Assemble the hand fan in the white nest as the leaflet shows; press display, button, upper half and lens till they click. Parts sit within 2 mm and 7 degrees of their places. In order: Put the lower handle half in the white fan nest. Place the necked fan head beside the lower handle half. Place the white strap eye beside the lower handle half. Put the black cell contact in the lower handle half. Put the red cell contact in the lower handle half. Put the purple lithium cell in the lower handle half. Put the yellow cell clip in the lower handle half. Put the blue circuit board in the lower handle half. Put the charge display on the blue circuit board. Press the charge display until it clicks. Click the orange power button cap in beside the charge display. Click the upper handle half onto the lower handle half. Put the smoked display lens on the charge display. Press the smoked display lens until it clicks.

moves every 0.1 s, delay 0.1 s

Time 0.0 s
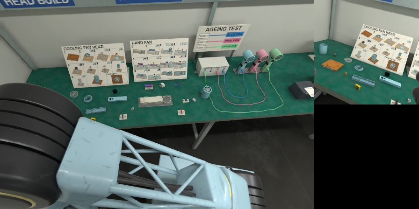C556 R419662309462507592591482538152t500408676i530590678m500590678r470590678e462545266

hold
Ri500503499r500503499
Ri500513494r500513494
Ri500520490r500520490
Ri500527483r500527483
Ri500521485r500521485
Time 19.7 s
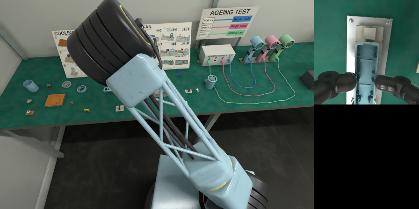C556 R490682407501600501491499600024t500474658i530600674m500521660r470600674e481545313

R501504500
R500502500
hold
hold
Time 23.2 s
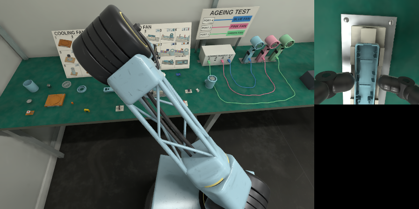C556 R490690408501600500491500600032t500471658i530623658m500526660r470623658e480549317

R501494500t500497500i500501499m500504500r500501499
R501487500501500501500t500493500m500507500
R502477499504502503500t500490504m500510504
R504470499508503505500t500489509m500511509e516472480
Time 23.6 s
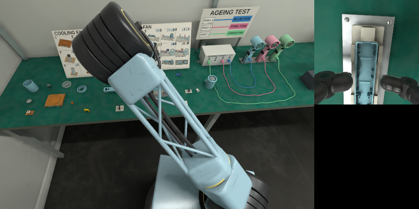C556 R490687408500600501492499600040t500467658i530624657m500531660r470624657e481547316

R512461500512504507500t500490512m500511513e525462474
R521456501514504508500t500493510e533457472
R537462503514505506500m500503505e540459478
R548474505513506504500t500498503e541467487
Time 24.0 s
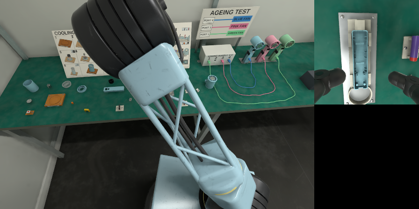C556 R496671408491598518498482598065t500455671i530624657m500544673r470624657e490533307

R557487507511506501500e537477498
R559495508509506500500t500501499e532485505
R560500508505506499500
R560501509502507498500t500500499
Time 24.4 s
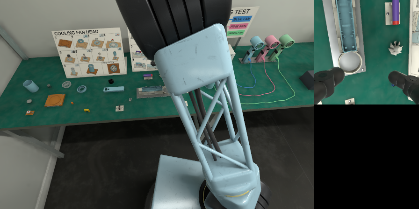C556 R518666411491594533507468594067t500454673i530624657m500544674r470624657e505523305

R560499509500507498500
R560499509500506498500e515502517
R560500509500506498500e514504518
R560501509499506498500e515505520
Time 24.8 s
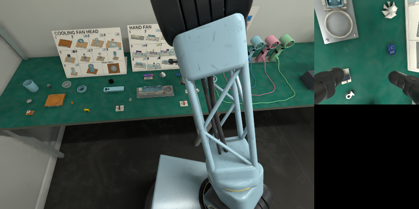C556 R543666415496594534514467593067t500454672i530624657m500544674r470624657e514522311

R560500509496505501500e520508525
R561499509493505505500e523512532
R558500509492504509500e519519538
R553501508492503511500e516526542
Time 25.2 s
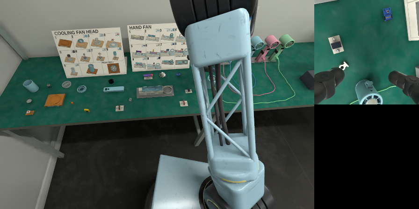C556 R567666418495596528522474594067t500454672i530624657m500544674r470624657e522525321

R547503508492502512500e523527542
R543507507492502513500e534525539
R537511505493502513500e539523536
R526515504494502512500
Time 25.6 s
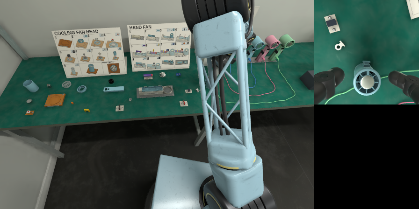C556 R585668421480596517528489595067t500454672i530624657m500544674r470624657e531535338

R515515503496501510500
R507514501498501506500
R503511500499501503500
R499506500
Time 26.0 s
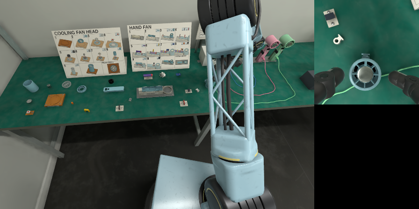C557 R590674422469594512530498595067t500454672i530624657m500544674r470624657e542543347

R500503500
hold
hold
hold
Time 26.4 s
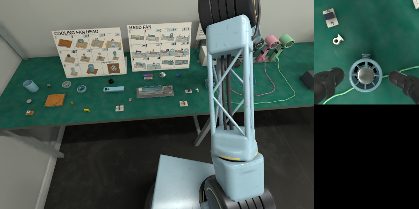C556 R591675422468594512531498595067t500454672i530624657m500544674r470624657e543544349

R499504500
R499508501500499500500
R500514501
R500517501
R500519500e501510509
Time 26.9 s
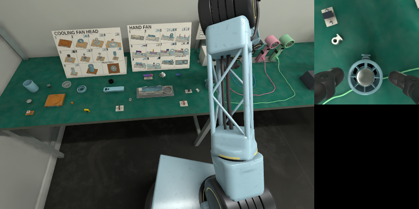C556 R590678422468594512530498595067t500454672i530624657m500544674r470624657e544545350

R500519500501500500500e500510508
R501516500e501509507
R500512500e502507505
R500507500e501504503
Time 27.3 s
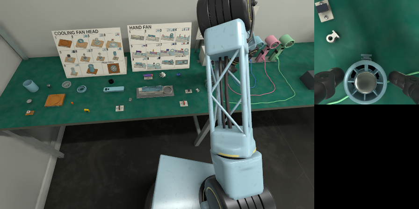C556 R590686422468594512530498596067t500454672i530624657m500544674r470624657e544549353

R500506499
R500503499
hold
hold
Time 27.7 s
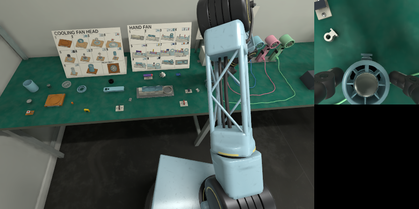C556 R590688422468594512530498595067t500454672i530624657m500544674r470624657e545551354

Rt500503495m500497495
Rt500505492m500495492
Rt500505492m500495492
Rt500503494m500496493
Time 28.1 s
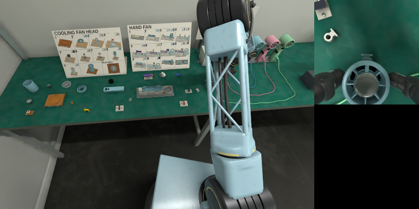C556 R590688422468594512530497595058t500458667i530624657m500539668r470624657e545550354

Rt500502496m500496493
Rt500501497m500496495
Rt500499505m500498501
Rt500500506i500495504m500496502r500495504
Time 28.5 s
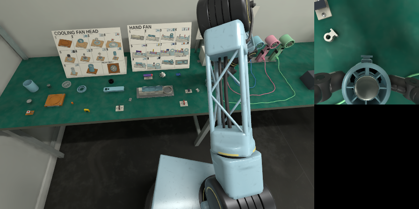C556 R590688422468594512530497595052t500460661i530624657m500536661r470624657e545550354

Rt500502505i500493506m500495501r500493506
R500500500t500504501i500492506m500494497r500492506
Rt500505497i500492506m500495496r500492506
Ri500492506r500492506
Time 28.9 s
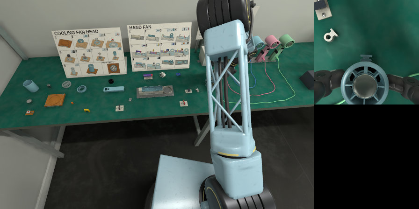C556 R590688422468594512530498595050t500460667i530617663m500534662r470617663e545550354

Rt500505496i500492505r500492505
Ri500492505r500492505
Ri500492505r500492505
R500499500i500492505r500492505
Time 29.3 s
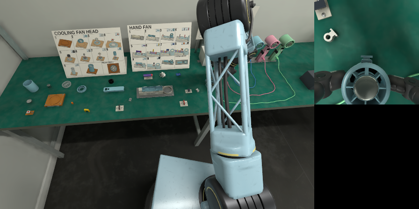C556 R590688422468594512530497595050t500461664i530607670m500535661r470607670e545551354

R500497500i500492505m500495499r500492505
R500494500i500493503r500493503
R500489500
R500485500501500499500
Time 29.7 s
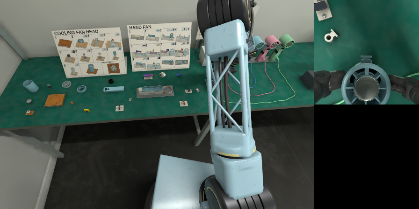C556 R590687422468594512530497595050t500461664i530597675m500535661r470597675e544550354

R498481499503500495500i500498501r500498501
R494479498505499491500
R485478497507498488500e467476473
R477479495508498486500e462473466
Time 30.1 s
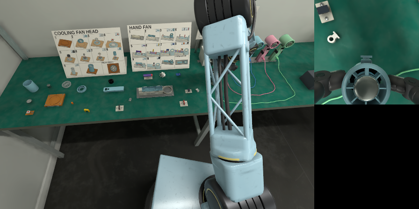C556 R589680422476595517528490595050t500461664i530595676m500535661r470595676e541544348

R467483494509498484500e467467457
R459488492510497483500e479463452
R451493490510495485500e484467454
R445497489508494489500
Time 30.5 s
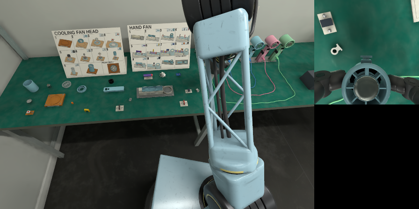C556 R576674420495596529521473594050t500461664i530595676m500535661r470595676e529532333

R442500489504493494500
R441500490501493498500
R443500490500492500500e480495481
R443499490499492502500e481497484
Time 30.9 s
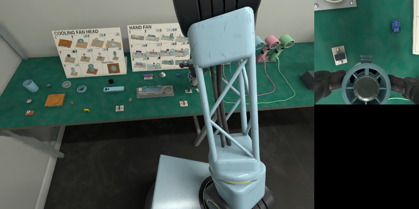C556 R553673415499594534510466594050t500461664i530595676m500535661r470595676e522524320

R447500491495491506500
R452500492490491510500
R459502494487491512500
R463504495486492513500
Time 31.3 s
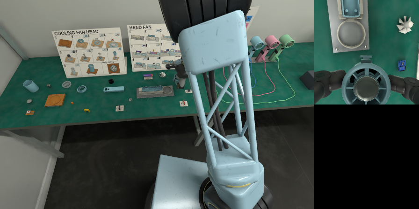C556 R532673412487596525501474597050t500461664i530595676m500535661r470595676e516524316

R469509496486493512500e501516524
R476512497487493511500e501518527
R484515499490494510500e503519527
R492515500492496508500
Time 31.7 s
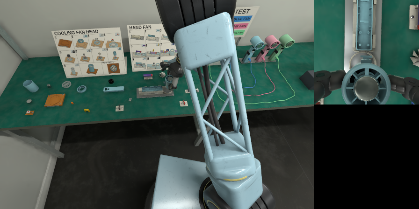C556 R519677410471596506493492599050t500461664i530595676m500535661r470595676e516530324

R498515500495498506500
R500511501497499503500
R501508500
R500505500
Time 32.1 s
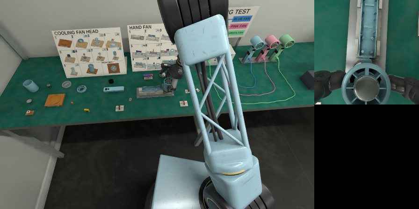C556 R518683410466594499491498600050t500461664i530595676m500535661r470595676e517535332

hold
hold
hold
R500500501501501500500
R499501501501502499500
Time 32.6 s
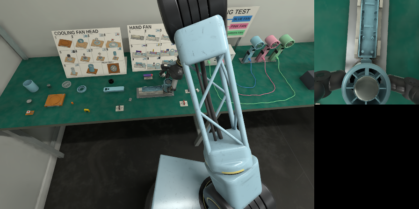C556 R518684410465594499491498600050t500461664i530595676m500535661r470595676e517536333

R499503501501502499500
R499504500
R500505500
R500505500
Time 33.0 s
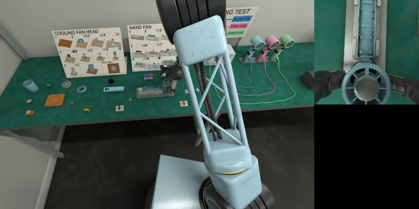C556 R517685410466594501493497600050t500461664i530595676m500535661r470595676e517536333

R500506500
R500506500
R500505500
R500504499
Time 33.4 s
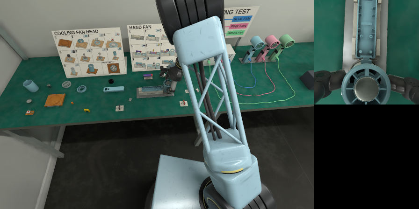C556 R517687410466594501493497600050t500461663i530595676m500535661r470595676e517537334

hold
R499503500
hold
hold
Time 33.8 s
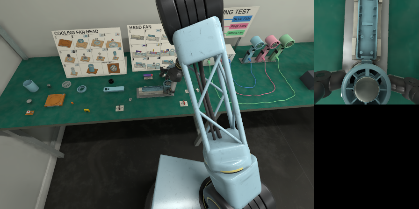C556 R517688410466594501493497600050t500461663i530595676m500535661r470595676e517538335

hold
Rt500502499m500497499
Rt500501500m500499500
Rt500499501m500501501
Rm500501502
Rt500499502m500501503
Rt500499502m500501503
Rt500496506m500503505
Rm500502504
Rt500500501i500514493m500502503r500514493
Rt500502497i500520489r500520489
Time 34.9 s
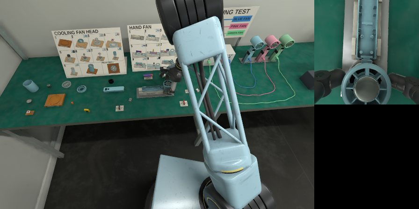C556 R517688410466594501493497600060t500456669i530595676m500539668r470595676e517538335

Rt500501497i500519489r500519488
Ri500514490r500515489
Ri500510492r500511491
Ri500505496r500508494
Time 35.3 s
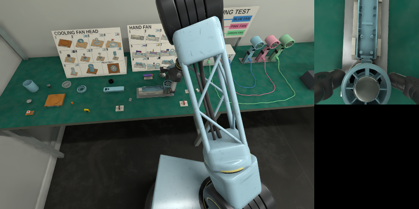C556 R517688410466594501493497600059t500457667i530617663m500540669r470616664e517538335

Ri500505496
R500499500i500504496
R500494500i500503497
R500488500i500504497
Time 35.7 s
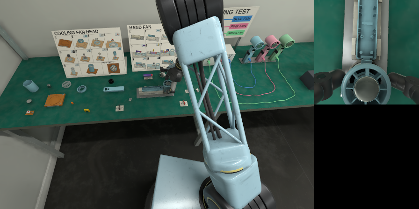C556 R517688410466594501493497600059t500458667i530622660m500540669r470624657e517538335

R501479499501499499500
R501475499502498498500t500502497i500503497m500499497r500500499e497486483
R503476499506496495500t500505492i500501499m500495492
R506482499509493492500t500508492m500492492r500501499
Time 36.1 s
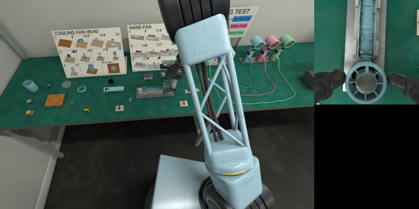C557 R517681410467594502492495600058t500458666i530625657m500539668r470624658e517534330

R510488499512490491500t500510494m500491495
R514491499512489490500m500490498
R517493499512489489500t500505499m500489499
R518495498512488489500t500504501m500495500
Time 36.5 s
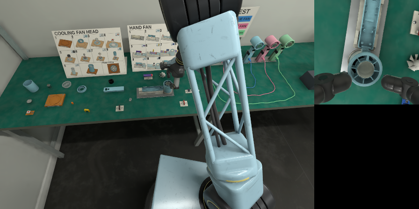C556 R521676410477597513479482596038t500468657i530625657m500529660r470625656e517527321

R519497498512488489500t500504501m500495500
R520498499511488489500t500506501
R521499499510487488500e506492489
R522499499509486489500t500504500e509493492
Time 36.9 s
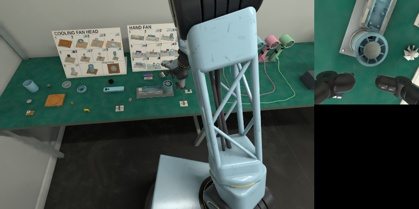C556 R529674410488596525460472587025t500473658i530625657m500522660r470625657e520522315

R524500499507485490500t500500499i500499501m500498499r500499501
R526500499505484491500t500501498i500495505m500495498r500495505
R528500499503483491500t500501500i500501500m500500501r500501500
R528500499501482491500t500501500i500499500m500499500r500499500
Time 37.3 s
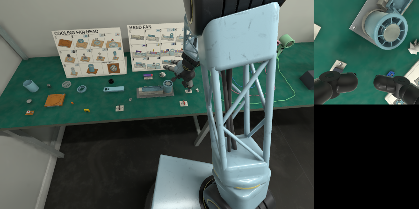C556 R539674409495594534438471573020t500476657i530623658m500519659r470623658e526519314

R527500500500482491500t500501501i500502498m500502501r500502498
R528500500500482492500i500502498r500502498
R528501500500483492500
R528502500500483492500i500505496r500505496
